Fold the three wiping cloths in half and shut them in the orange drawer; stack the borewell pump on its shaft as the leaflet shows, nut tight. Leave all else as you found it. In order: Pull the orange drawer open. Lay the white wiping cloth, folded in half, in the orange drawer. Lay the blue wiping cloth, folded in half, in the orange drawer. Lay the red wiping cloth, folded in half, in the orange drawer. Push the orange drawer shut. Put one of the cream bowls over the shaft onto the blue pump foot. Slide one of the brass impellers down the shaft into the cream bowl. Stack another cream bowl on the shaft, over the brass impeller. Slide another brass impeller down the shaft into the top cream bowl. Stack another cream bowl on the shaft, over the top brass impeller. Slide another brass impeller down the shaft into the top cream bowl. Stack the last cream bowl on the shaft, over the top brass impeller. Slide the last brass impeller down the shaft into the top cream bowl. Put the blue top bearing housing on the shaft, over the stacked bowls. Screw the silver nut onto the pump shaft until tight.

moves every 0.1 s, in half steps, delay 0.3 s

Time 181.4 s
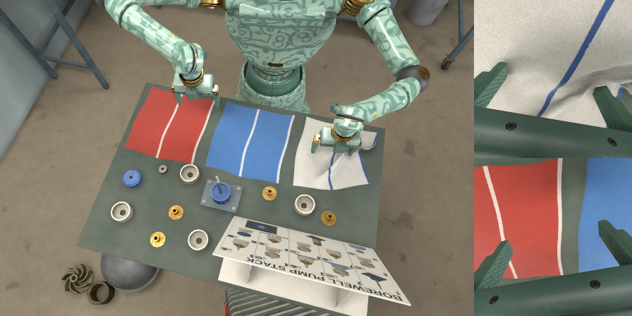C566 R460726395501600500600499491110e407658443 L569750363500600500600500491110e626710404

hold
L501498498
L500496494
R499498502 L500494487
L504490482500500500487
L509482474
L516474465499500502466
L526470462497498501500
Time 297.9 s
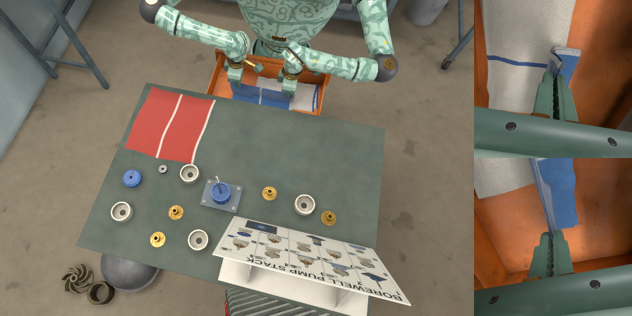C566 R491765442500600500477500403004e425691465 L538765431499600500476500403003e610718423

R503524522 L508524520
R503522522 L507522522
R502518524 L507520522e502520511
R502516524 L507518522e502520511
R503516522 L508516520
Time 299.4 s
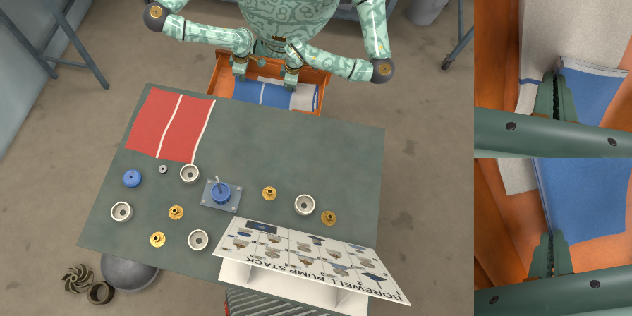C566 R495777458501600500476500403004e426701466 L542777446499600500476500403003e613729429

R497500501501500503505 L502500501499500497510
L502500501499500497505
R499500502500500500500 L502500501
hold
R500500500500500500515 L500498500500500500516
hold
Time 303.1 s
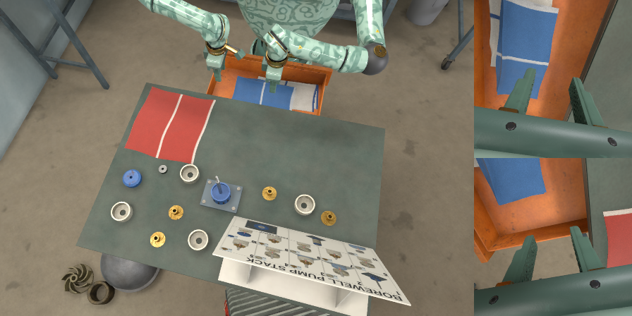C566 R475739435500600500476500403044e416676476 L523740423500600501476501403044e594699416

hold
B500498500
B500491500
B500481500
B500471500
B500462500
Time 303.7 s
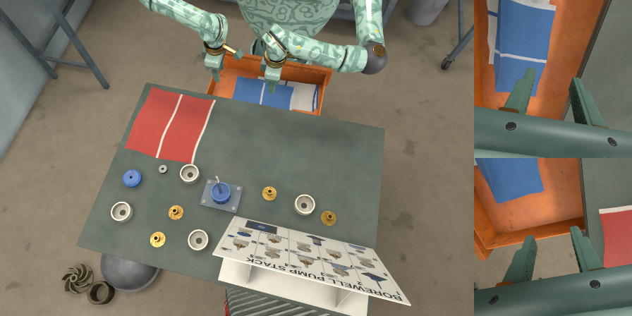C566 R474738434500600500476500403044e416675476 L522739423500600500476500403044e593698416

L499498502 B500454500
B499449499
B499445499
R502498501 B500441500
B500441500
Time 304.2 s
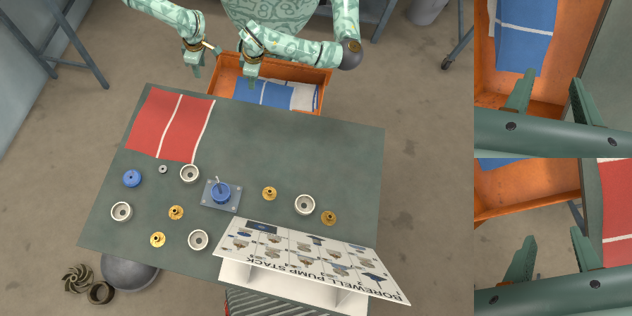C566 R454739439500600500476500403044e399675481 L502739428500600500476500403044e576698420

B500442499
B500445499
B500449500
B500456500
B500463500
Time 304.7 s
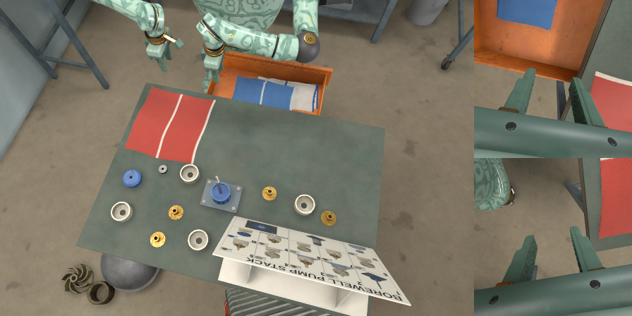C566 R423738447500600500476500403044e368675489 L471739436500600500476500403044e545698428

L504500499499500502500 B499472500
L502498501 B499482499
L504498501
hold
hold
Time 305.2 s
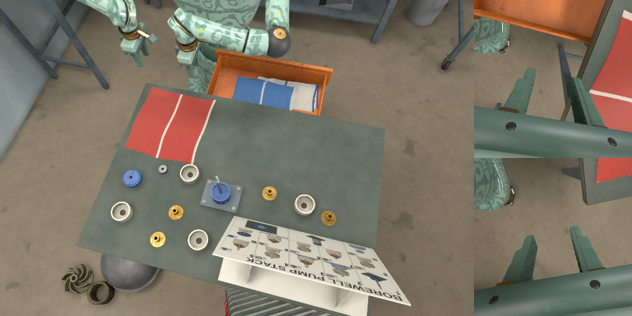C566 R403739453500600500476500403044e347675495 L451739441500600500476500403044e524698434

hold
hold
R503496491500500500503 L503496491500500500503
R507492479500500500507 L505494479500500500507
R509488463 L507490462
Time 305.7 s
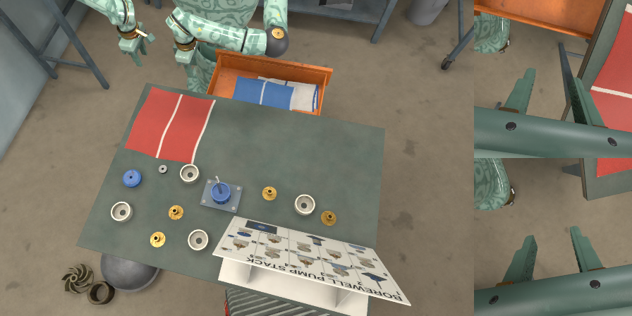C566 R402738453500600500476500403044e345675495 L450739441500600500475500403044e522698434

R510486448500500500505 L510484448500498500505
R513484433500498500500 L513484434
R515486422 L512486424
R512492417 L508490416497500501500e493508502
R508498416 L504496417e484514503
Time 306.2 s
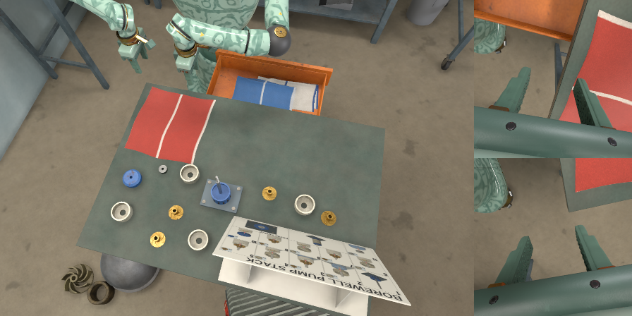C566 R404736443500600500476500403056e349674491 L452736431500600501476501403056e523697434

R504506417 L501506418e476512502
R502512416498500499503 L500510415498500499503e465512503
R501514418 L498512416
R500516422 L496516422
R500522434 L495520435
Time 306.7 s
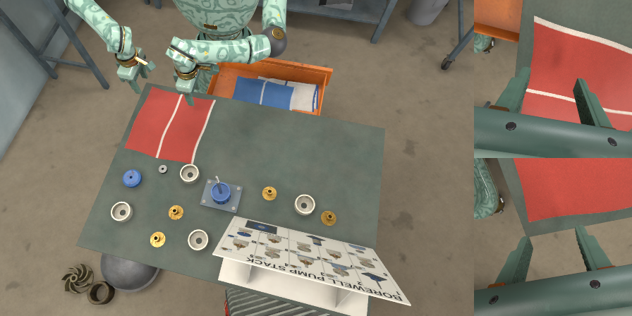C566 R406735420500600501476501403056e363673479 L454736408500600501476501403056e520698434

R499528449 L496524450
R497526465 L497526467496500501500
R497524480 L497526480
R498520489 L498518489
R498514493 L498510495
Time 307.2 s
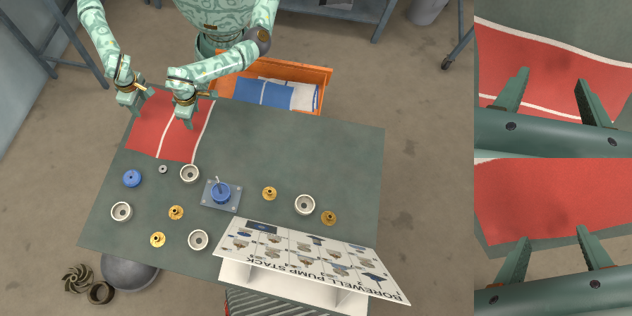C566 R406741402500600501476501403059e379679469 L453742390501600501476502403059e508700436

L498504499
hold
hold
hold
R502504501 L502504501
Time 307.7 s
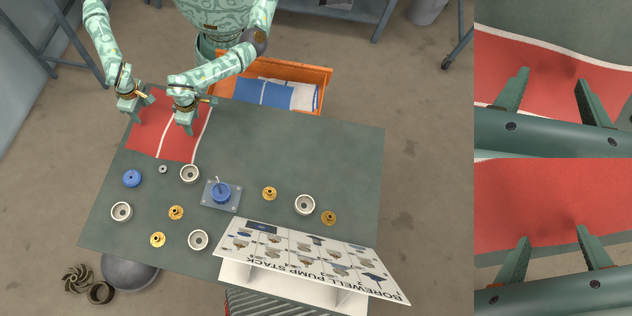C566 R405745399500600500476500403059e383682467 L453746388500600500476500403059e505701437

R504508501 L502508501
R504516501 L504514499
R504520501 L507520498
R504520501 L504520499
R504516501 L504516501
R502512501 L502512501
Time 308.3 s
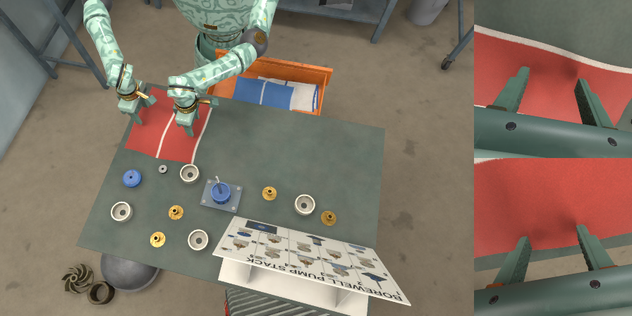C566 R406747399500600500476500403059e383684467 L453748388500600500476500403059e506702437

R500508500 L500508500
R499504502 L499504502
R499504502501500498497 L500504500500500500497
L500504500500500500496
hold
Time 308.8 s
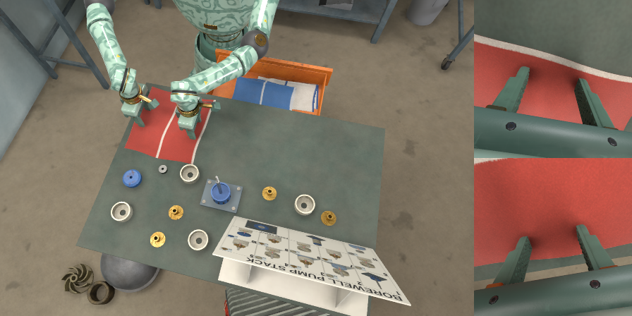C566 R406752399500600500476500403059e384686467 L454752388500600500476500403059e506705437

hold
hold
hold
R499504502502500501496 L500504500499498502497
hold
hold
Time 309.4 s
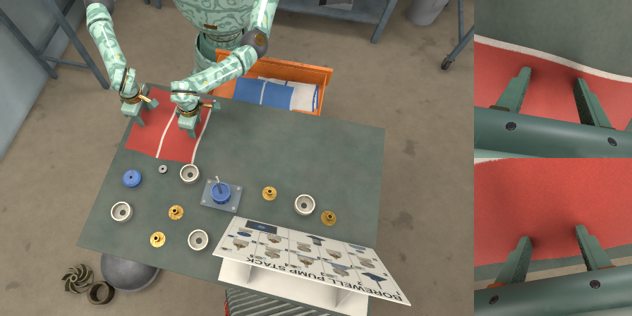C566 R406752399500600499477500403057e383686467 L454752388501600500476500403055e506705437

L500504500498500499497
R499504502500500500493 L500504500498500499493
hold
hold
R500504500503500499497
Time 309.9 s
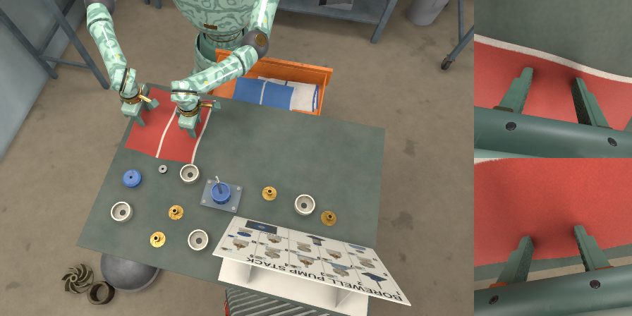C566 R406752399500600500477499403047e384686467 L454752388500600500477500403047e506705437

R500504500503500499493 L499504497499500502493
R499504502500500500500
hold
hold
hold
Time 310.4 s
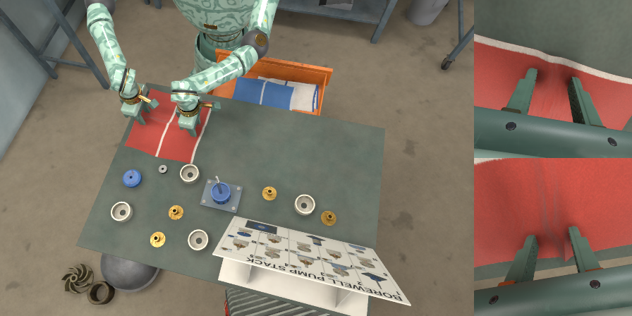C566 R406752399500600500477500403041e384686467 L454752388500600500477500403040e506705437

R500504500502500501494 L501504498498500499493
hold
hold
R499504502501500498500
R499504502501500498494 L501504498500500500494
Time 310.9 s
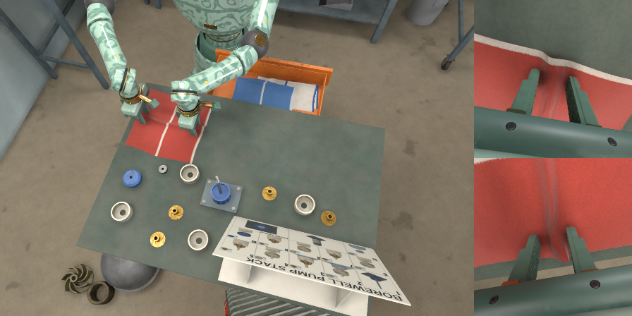C566 R406752399500600500477500403034e384686467 L454752388500600500477500403034e506705437

hold
hold
L500504500499500502497
R499504502500500500493 L500504500499500502493
hold
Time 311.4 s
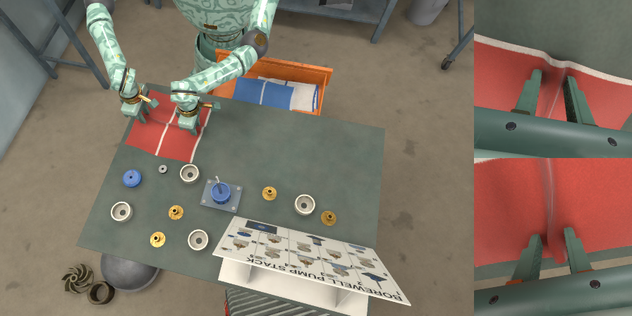C566 R406752399500600500477500403029e383686467 L454752388500600500476500403029e506705437

hold
hold
R500504500502500501493 L501504498500500500493
hold
hold
hold
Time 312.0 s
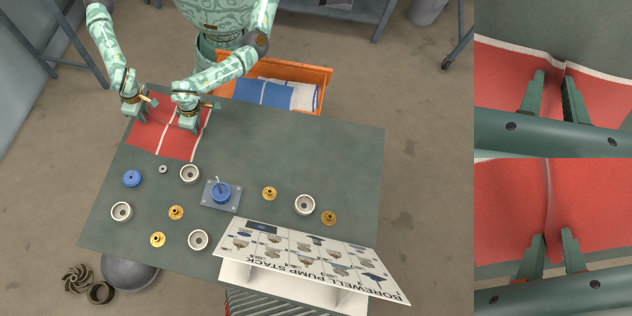C566 R406752399500600499477499403023e383686467 L454752388500600500476500403023e507705437

R500504500500500500494 L500504500498500499494
hold
hold
hold
R499504502501500498494 L500504500500500500494
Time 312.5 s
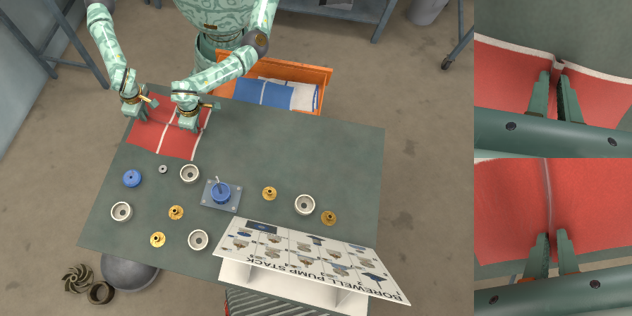C566 R406752399500600500477500403012e384686467 L454752388500600500476500403012e506705437

R499504502501500498494 L500504500500500500494
R500506500500500500495 L501504498500500500495
R500506500500500500495 L501504498500500500495
R500506500500500500495 L500504500500500500495
hold
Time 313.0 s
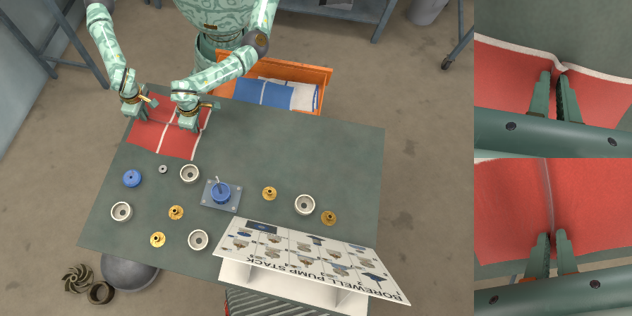C566 R406752399500600500477500403010e383686467 L454752388500600500476500403010e507705437

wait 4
R500504500
hold
R498502499 L501502498
R498500499 L503500499
R499498502 L502496501
R499494502 L502492501
R499488502 L502486501
R499480504 L501480503
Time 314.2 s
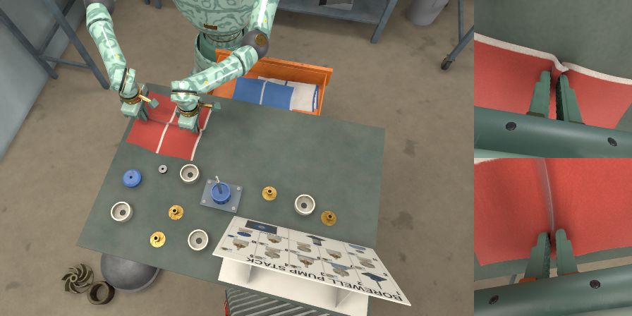C566 R406751399500600500477500403010e383686467 L454752388500600500476500403009e507705437

R501472504 L501472503
R501466503 L501464504
R501460503 L501460504
R501458504 L501458504
R501456504 L501456504
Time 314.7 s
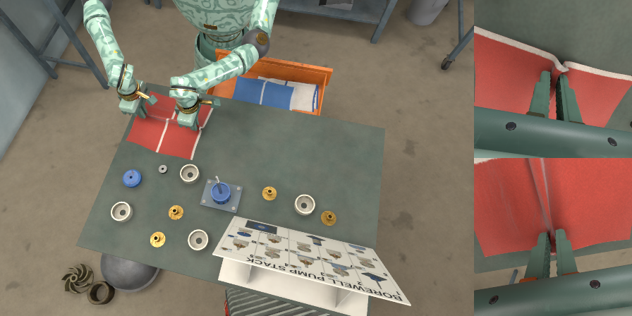C566 R406746400500600500477500403009e382683467 L454747388500600500476500403009e507703437

R501458504 L502456505
R500458506 L502456505
R501458509 L502458507
R502458513502500501500 L504458514
R504458518 L506458519
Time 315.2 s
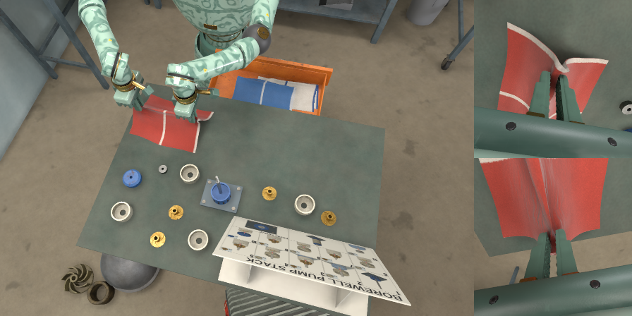C566 R406735400500600500477500403009e382677468 L455735389500600499476499403009e508697436

R506458525 L506458525
R505460529 L506460530
R505466527 L507466528
R506470525 L507472524
R504478518 L504480518
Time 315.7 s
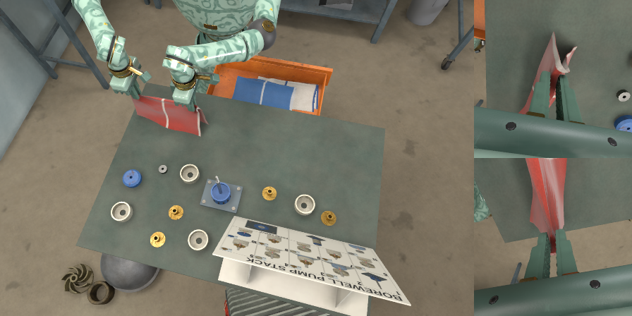C566 R408723405500600500477500403009e379669471 L456724393500600499476499403009e511691435

R502486511 L502486513
R502492507 L502492507
L501498503502500501500
hold
hold
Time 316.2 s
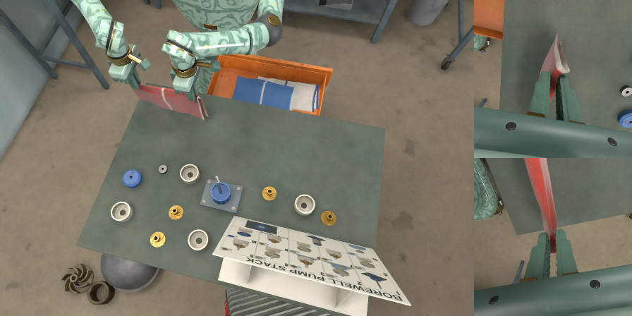C566 R409718410500600500477500403009e376665474 L457718398500600499476499403009e516686434

R500500500
L502498501
hold
R501498503
R506498506499500502500 L508498507
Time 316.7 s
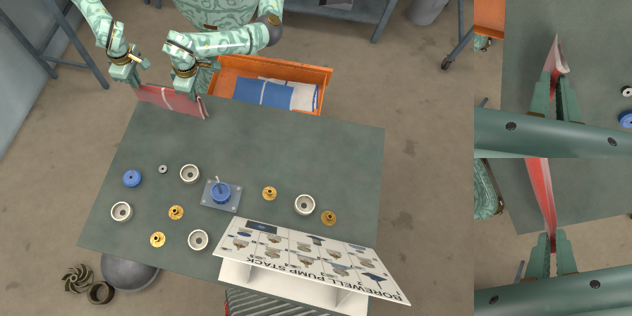C566 R409717410501600500477500403009e376665474 L457718398500600500476500403009e516686434

R515498512 L517498512
R529498519 L530498517e541490498
R540498525 L540500525
R548500532 L550500532
R555500536 L558500535
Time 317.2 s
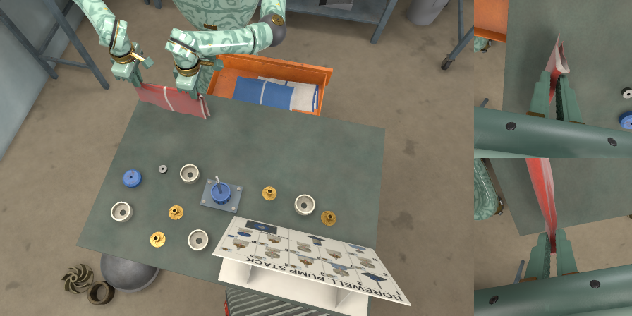C566 R411717411500600500477500403009e376664474 L459718399500600500476500403009e518686434

R557498537 L559498536
R556498534 L558498535
R557500531 L559500531
R560502529 L562502528
R562504524 L564504523
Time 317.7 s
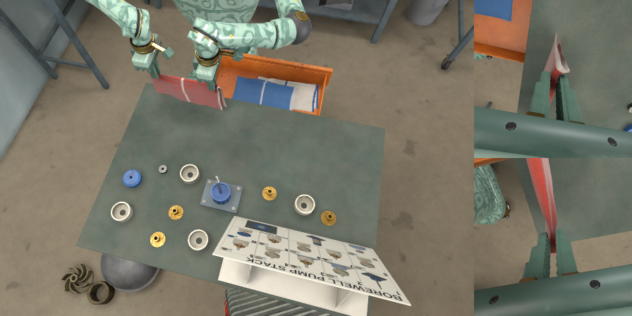C566 R426717420500600500477500403009e377663473 L474718408499600499476499403009e536685434

R561506519 L565504521
R564506516 L566506517
R567506515 L567506513e555512526
R565506514 L567506513e552514527
R564508512 L566508513
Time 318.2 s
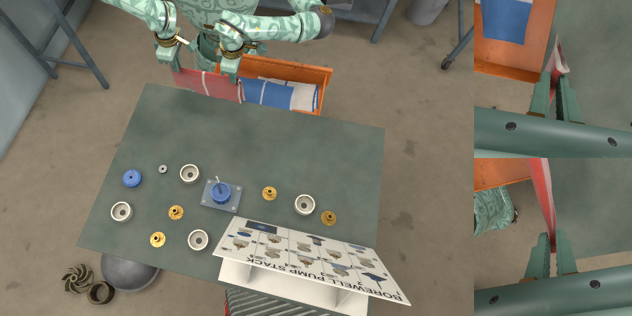C566 R443719426500600500477500403009e385663471 L491719414499600499476499403009e554685439

R557514512 L560514511
R552520510 L552520510
R540532508 L540532508
R528544504 L530542504
R516554502e510542491 L519552500
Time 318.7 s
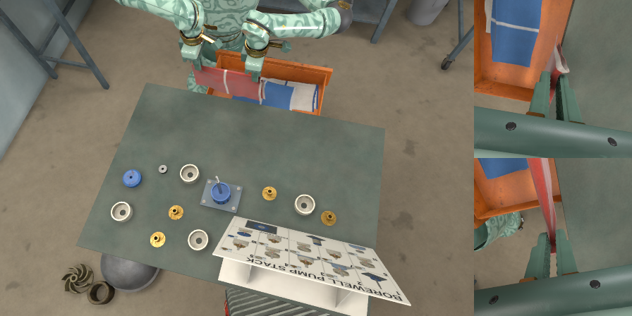C566 R460722429500600500477500403009e398665467 L508722417499600499476499403009e569689448

R513562500 L513558500
R508564501 L508560501
R506560500 L508556501
R506552502 L508550503
R504546506 L505544504e503530510
